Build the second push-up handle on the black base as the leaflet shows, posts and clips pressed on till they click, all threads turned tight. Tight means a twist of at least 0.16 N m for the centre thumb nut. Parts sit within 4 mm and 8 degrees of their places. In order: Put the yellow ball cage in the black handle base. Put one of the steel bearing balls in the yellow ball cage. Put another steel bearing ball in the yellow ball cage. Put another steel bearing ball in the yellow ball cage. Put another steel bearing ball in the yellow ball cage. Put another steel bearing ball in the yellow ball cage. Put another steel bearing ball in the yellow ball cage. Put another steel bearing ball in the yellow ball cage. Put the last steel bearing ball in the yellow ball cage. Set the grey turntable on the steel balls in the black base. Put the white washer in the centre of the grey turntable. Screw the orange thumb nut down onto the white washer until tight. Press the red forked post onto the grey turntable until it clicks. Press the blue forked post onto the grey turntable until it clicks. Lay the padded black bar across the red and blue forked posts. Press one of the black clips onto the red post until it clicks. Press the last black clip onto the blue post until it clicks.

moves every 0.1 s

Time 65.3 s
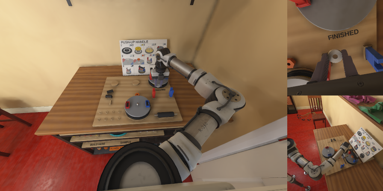C549 R521620375500600501600500508029e567568298 E496549

R465478463
R462490460
R461501458e504503495
R460507457e502505498
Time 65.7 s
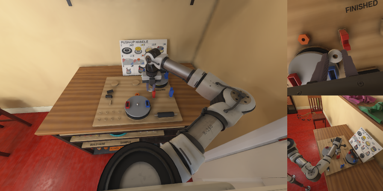C549 R506616358500600501600500508029e569565294 E496549

R460511457
R460512458
R464511462
R471509469
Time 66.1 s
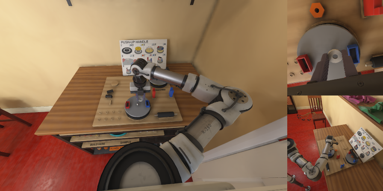C549 R490621341500600501600500508029e569566296 E496549

R481506480
R492503491
hold
R500500500
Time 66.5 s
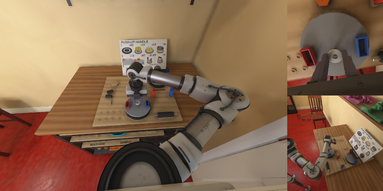C549 R487622337500600500600500508029e568566297 E496549

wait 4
R500501501
R500502501499500499500
R500504501498500499500
R500505500
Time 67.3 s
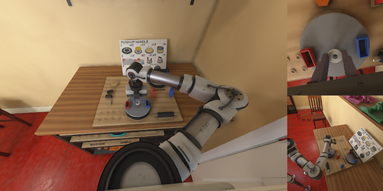C549 R487623338501600499600500508029e567566298 E496549

R500505500
R500505500
R500505500
R500505500
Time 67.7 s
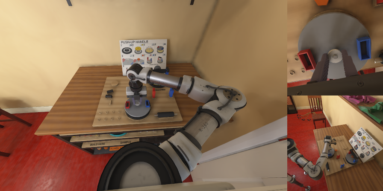C549 R487625338501600498600500508029e567567298 E496549

R500505500
R500505500
R500505500
R500505500
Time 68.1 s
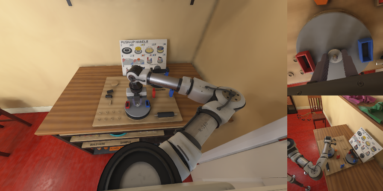C549 R487627338501600499600500508029e567568298 E496549

R500504500
hold
R500500500
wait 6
R500501499
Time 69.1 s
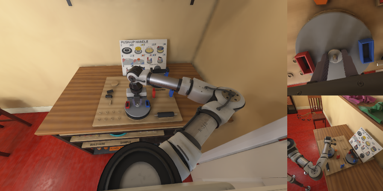C549 R487628338500600499600500508029e567569298 E496549

hold
R500502499
R500502500
R500503500
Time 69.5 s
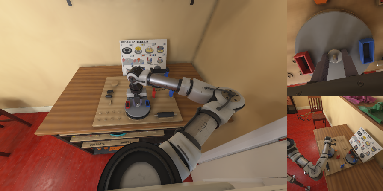C549 R487628337500600499600500508029e567569298 E496549

R500503501
hold
hold
R500500500
hold
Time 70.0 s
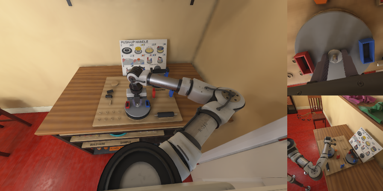C549 R487628337500600499600500508029e567569298 E496549

hold
hold
R500501500500500500513
hold
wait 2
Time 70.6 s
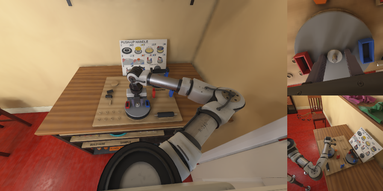C549 R487628337500600499600500508041e567569298 E496549

hold
hold
R499498500
R499489501
R499481506500498500504
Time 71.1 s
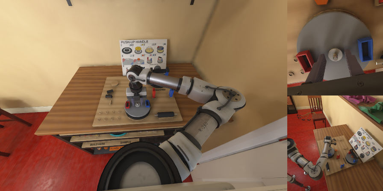C549 R487625338501600498600500508042e567568298 E496549

R498477519501493500500
R497480534501488500500
R497493544500485500500
R496506548500483501500
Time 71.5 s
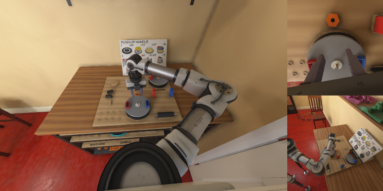C549 R486620353500600499597500525046e562565304 E496549

R496516548501482501500
R497521541501484500500
R499524526501491500500
R499522511501497500500
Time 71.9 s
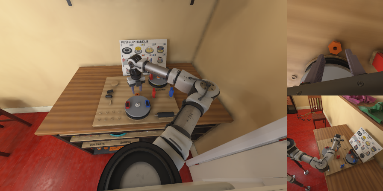C549 R484628367500600499590501543046e556571311 E496549

R500513503
hold
hold
R500508499
